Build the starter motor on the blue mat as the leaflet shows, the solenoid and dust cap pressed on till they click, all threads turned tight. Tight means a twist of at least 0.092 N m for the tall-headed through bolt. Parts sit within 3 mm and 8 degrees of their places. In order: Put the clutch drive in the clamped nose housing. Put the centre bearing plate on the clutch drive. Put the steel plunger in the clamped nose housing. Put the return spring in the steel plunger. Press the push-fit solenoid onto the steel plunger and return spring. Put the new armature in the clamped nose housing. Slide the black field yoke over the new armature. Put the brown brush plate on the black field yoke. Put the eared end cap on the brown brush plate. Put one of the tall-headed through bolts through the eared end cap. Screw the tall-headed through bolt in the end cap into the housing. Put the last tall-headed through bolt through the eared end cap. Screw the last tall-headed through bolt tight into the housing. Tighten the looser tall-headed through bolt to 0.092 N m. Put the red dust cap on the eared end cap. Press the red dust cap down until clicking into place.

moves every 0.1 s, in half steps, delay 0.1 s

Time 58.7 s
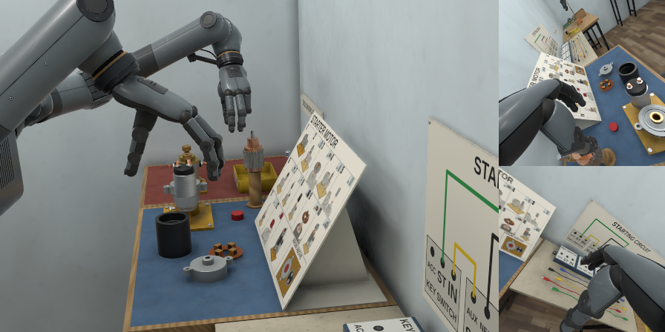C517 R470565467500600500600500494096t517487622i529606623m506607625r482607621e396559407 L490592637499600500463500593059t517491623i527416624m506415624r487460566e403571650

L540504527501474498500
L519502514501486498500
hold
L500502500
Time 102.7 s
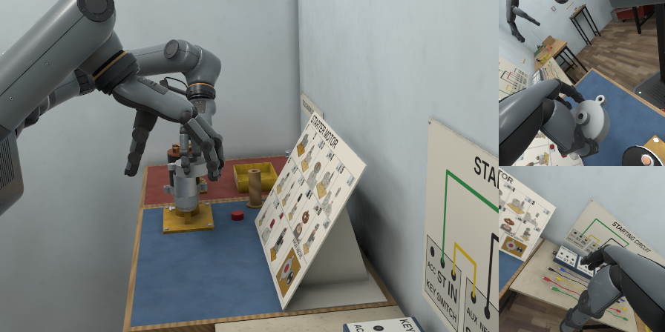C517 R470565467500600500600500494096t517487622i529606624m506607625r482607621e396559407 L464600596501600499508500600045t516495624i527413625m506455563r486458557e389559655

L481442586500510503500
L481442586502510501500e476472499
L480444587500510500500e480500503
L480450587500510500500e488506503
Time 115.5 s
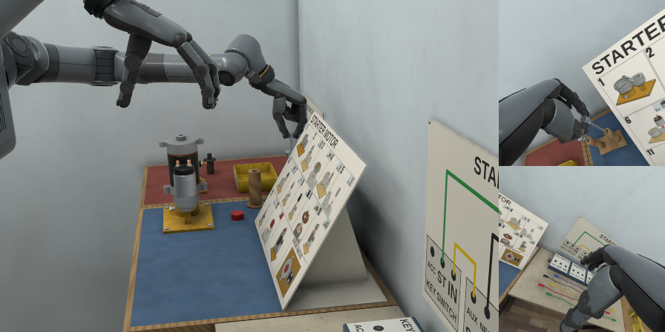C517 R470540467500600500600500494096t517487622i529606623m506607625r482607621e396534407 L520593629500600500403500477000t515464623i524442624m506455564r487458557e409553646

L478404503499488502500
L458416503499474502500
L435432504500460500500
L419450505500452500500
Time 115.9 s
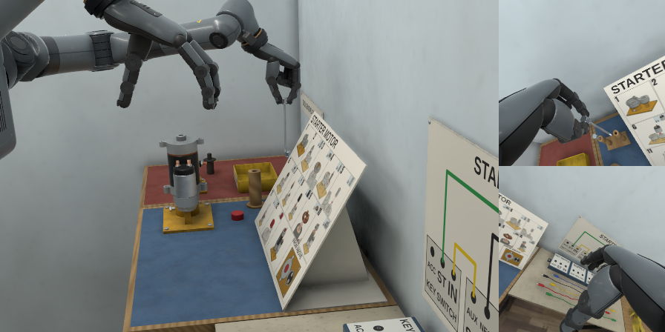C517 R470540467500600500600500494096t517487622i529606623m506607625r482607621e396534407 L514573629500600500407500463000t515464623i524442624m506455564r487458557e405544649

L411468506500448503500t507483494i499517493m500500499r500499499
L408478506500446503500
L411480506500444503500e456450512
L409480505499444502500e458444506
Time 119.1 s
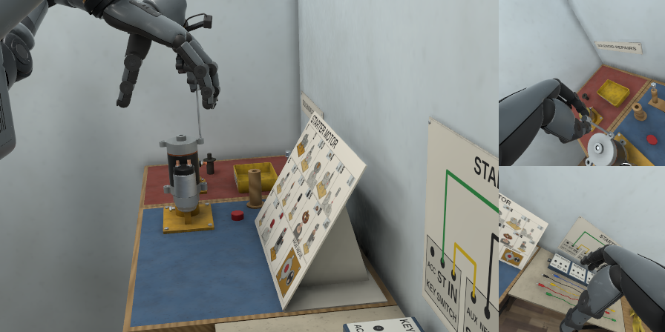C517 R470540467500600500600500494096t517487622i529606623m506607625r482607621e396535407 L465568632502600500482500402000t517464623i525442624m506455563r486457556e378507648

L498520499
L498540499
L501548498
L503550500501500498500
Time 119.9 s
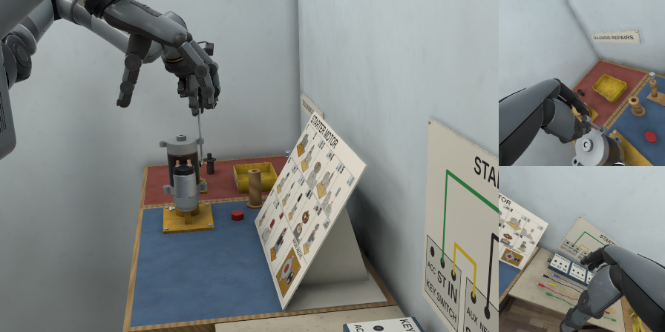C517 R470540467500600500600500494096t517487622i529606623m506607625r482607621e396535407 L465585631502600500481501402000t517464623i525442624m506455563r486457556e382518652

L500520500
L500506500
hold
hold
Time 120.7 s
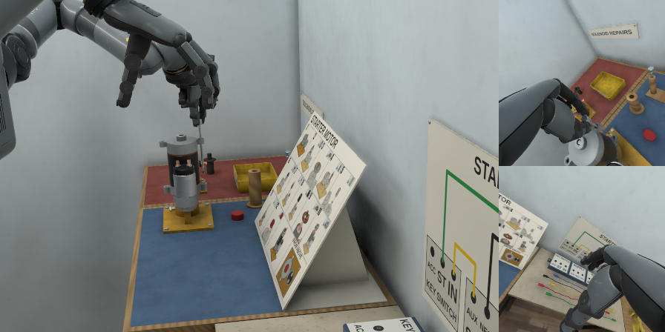C517 R470540467500600500600500494096t517487622i529606623m506607625r482607621e396535407 L465589631502600500481501402000t517464623i525442624m506455563r486457556e383521653

L500526500
L500526500
L500522500
L500516500
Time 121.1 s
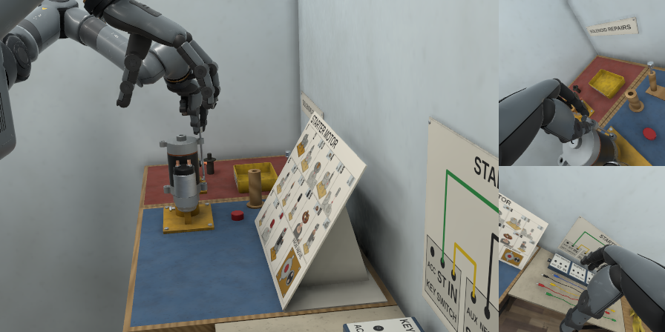C517 R470540467500600500600500494096t517487622i529606623m506607625r482607621e396535407 L465594631502600501481501402000t517464623i525442624m506455563r486457556e384527654

L497514500
L497512500
L500508500
hold
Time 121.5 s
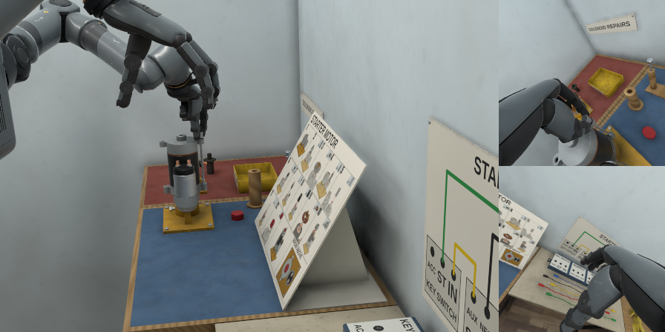C517 R470540467500600500600500494096t517487622i529606623m506607625r482607621e396535407 L465596631502600501481502402000t517464623i525442624m506455563r486457556e385529655

hold
hold
L502504504499522502500
L504504505498548503500
L505504504499568502500t506483494i499515494e466362452
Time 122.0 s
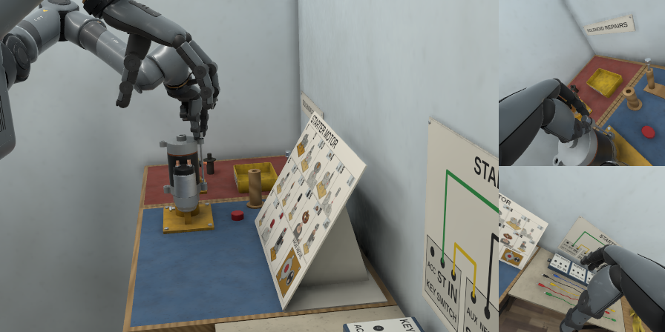C517 R470540467500600500600500494096t517487622i529606623m506607625r482607621e396535407 L465596631501600500470501405000t516465624i524443624m506455563r486457556e381518652

L506504505500582500500
L506504505500592500500
L506504505500600500500
L506504505500606500500
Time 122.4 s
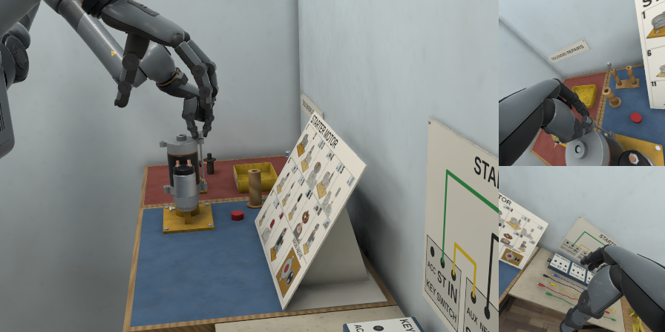C517 R470540467500600500600500494096t517487622i529606623m506607625r482607621e396535407 L465597632500600500414500449000t517465624i524443624m506455563r486457556e374495640

L506504502500608500500
L506504502501606498500
L506504502501606498500
L507502500500606500500
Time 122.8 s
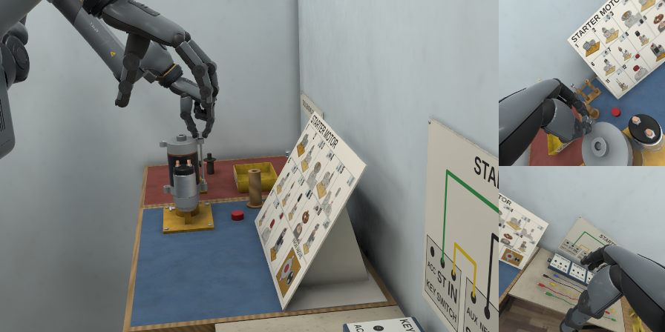C517 R470540467500600500600500494096t517487622i529606623m506607625r482607621e396535407 L466597632501600500402500518000t518465624i524443624m506455563r486457556e376492637

L508502499500606500500e549534521
L506502499500602500500
L504502501500592500500
L503502502500586500500t503481493i499514494e545554523
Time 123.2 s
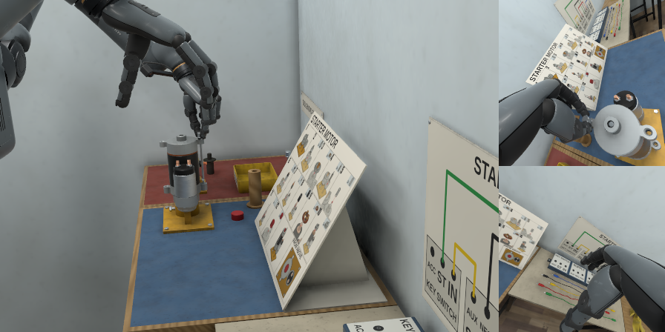C517 R470540467500600500600500494096t517487622i529606623m506607625r482607621e396535407 L466597631500600500443500582000t519465624i524442624m506455563r486457556e385501642

L502502504501580498500
L502500504501576498500t501483494i499516494
L500500503503580500500
R502500504 L502502501503592500500
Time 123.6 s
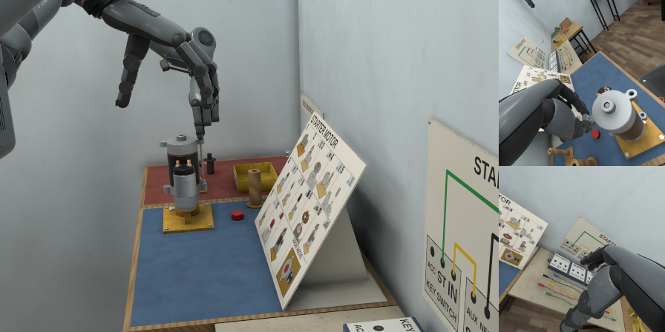C517 R470540467500600500600500494096t517487622i529606623m506607625r482607621e396535407 L466597631500600500500500600000t518462623i525439625m506455563r486457556e398506640

L500502500503604500500t502487495
L498502499503608500500e565516456
L500502500502590501500e544518471
L500502503502548501500
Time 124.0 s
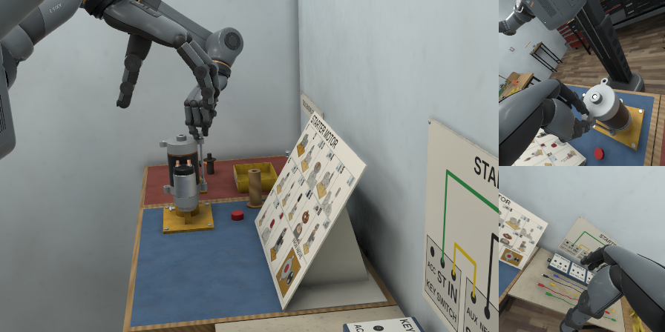C517 R470540467500600500600500494096t517487622i529606623m506607625r482607621e396535407 L466597630500600500569500573000t516462623i525440625m506455563r486457556e412509631

hold
hold
L501502506500502500500t505487495i499518492
hold
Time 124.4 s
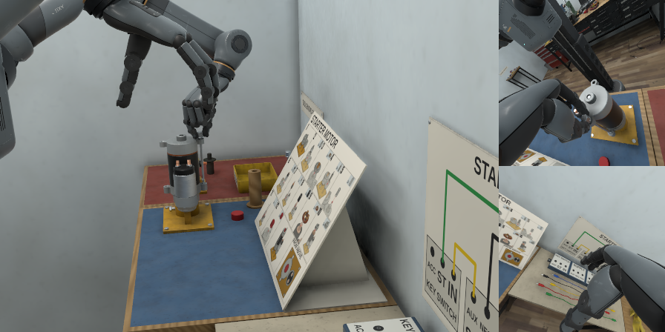C517 R470540467500600500600500494096t517487622i529606623m506607625r482607621e396534407 L466597630500600500577500564000t516462623i525440625m506455563r486457556e413509630

R500498500 L502502504
Lt503492497i499511496
L500500503501498498500t500498500i500502500
L502500501501494498500t500501500i500499500
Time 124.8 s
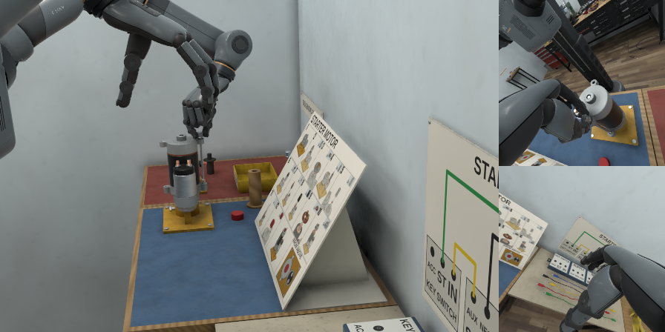C517 R470540467500600500600500494096t517487622i529606623m506607625r482607621e396534407 L466597630499600500577501563000t516463623i525440625m506455563r486457556e413509630

L502500501498488499500t500501500i500498500
L502500501498478499500t500502500i500498500
L502500501500458500500t500503500i500498500
L502500501500436500500t500504500i500497500
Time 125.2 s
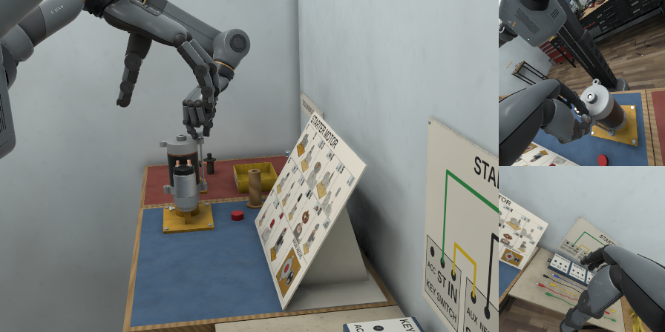C517 R470540467500600500600500494096t517487622i529606623m506607625r482607621e396534407 L466597630500600500563500577002t515465623i525437625m506455563r486457556e410509633

L502500501497420500500i500497500
L500500503497412500500i500498500
L501500506498408499500t500502500m500500501r500501501
L499500504498414499500t501502500i500501500m500501503r500501503e399532565
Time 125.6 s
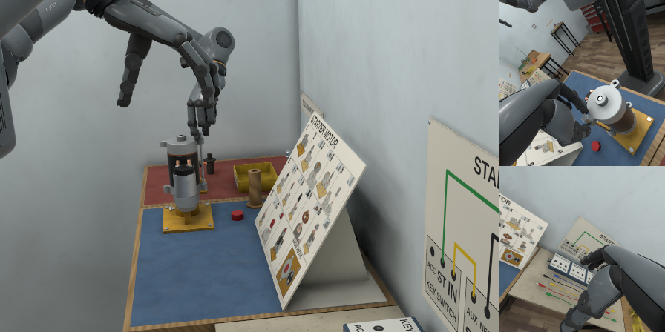C517 R470540467500600500600500494096t517487622i529606623m506607625r482607621e396534407 L467597631500600501512499599007t515468623i525434625m506455563r486457556e395509643

L497500500496424499500m500501507r500501505
L498502496494434501500t501502501m500502507r500501505e399612565
L500502497496432502500m500500507r500501505
L500498507499418502500m500500505r500501505
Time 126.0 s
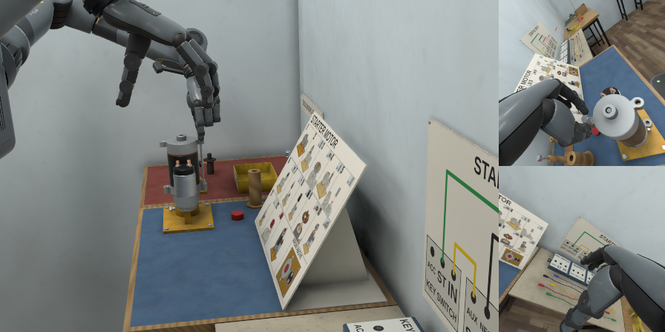C517 R470540467500600500600500494096t517487622i529606623m506607625r482607621e396534407 L467597630500600499457500590008t516471623i525435625m506457570r487458561e374529656

L498496509499410502500r500501504
L496496505499410502500m500500502r500501503e437518501
L496496502498426499500
L499498502498460499500
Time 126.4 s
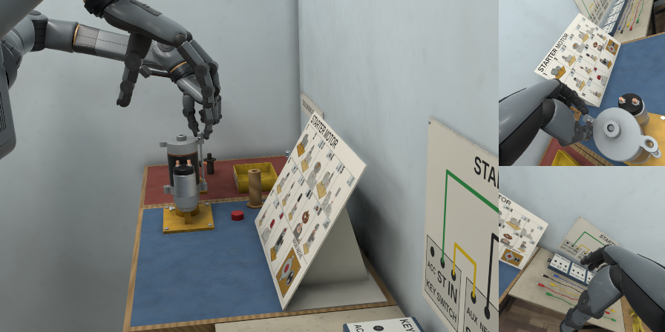C517 R470540467500600500600500494096t517487622i529606623m506607625r482607621e396535407 L466597631500600500411500545008t516471624i525435625m506457574r487460566e360535656

hold
hold
hold
L498500496500504500500t501495500i500505500
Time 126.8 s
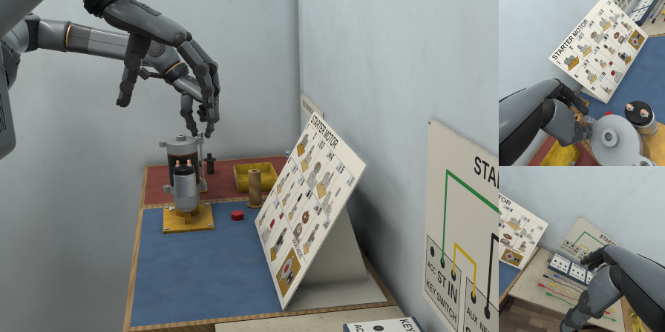C517 R470540467500600500600500494096t517487622i529606623m506607625r482607621e396535407 L467597632500600500406500535008t516471624i525435625m506457574r487460566e359534656

L495500494500506500500t501494500i500506500e500512500
L495502496500506500500i499506500e499522502
L500502500500512500500t500495500i499506500e500522503
L503502500500528500500t500497499i500504499
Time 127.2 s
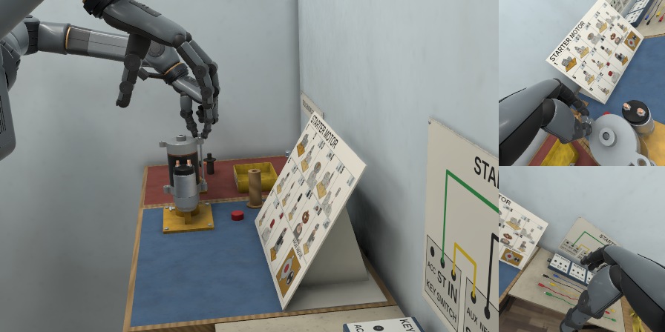C517 R470540467500600500600500494096t517487622i529606623m506607625r482607621e396534407 L466597631500600500408500540002t517467624i525440625m506457574r487460566e359537657

L500502500502548501500t501490497i499509497m500500498r500500499
L501504498503574500500t502485494i499515493m500500497r500500497
L504504495501592498500i499516493
L502502494500586500500t503484494i499516492m500500497r500500497
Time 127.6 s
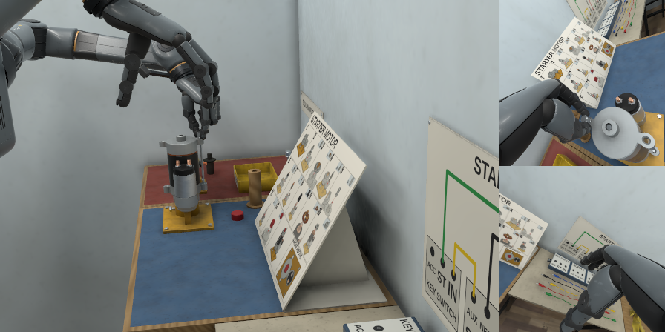C517 R470540467500600500600500494096t517487622i529606623m506607625r482607621e396534407 L466597631500600500434500575000t516465623i524443625m506457572r487460565e369539657

L502502497500570500500i499514494m500500497r500500497e564478495
L501502496501564498500m500500497r500500497
L501500496501568498500m500500497r500500497
L502502494503574500500
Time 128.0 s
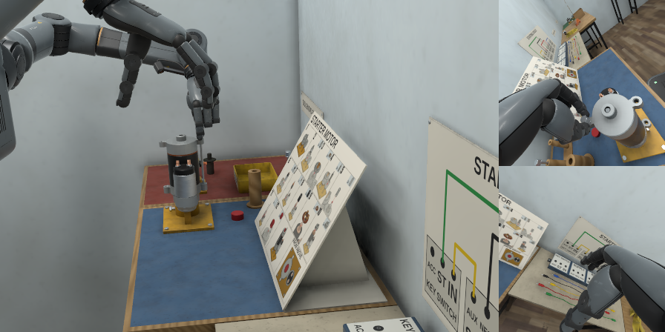C517 R470540467500600500600500494096t517487622i529606623m506607625r482607621e397535408 L466597631501600500484500599000t515465623i524443624m506457569r487460561e382540656

L500502493503582500500m500500497r500499497
L500502493503592500500
L499504492503600500500
L499504492503604500500m500499498r500499499e570500473
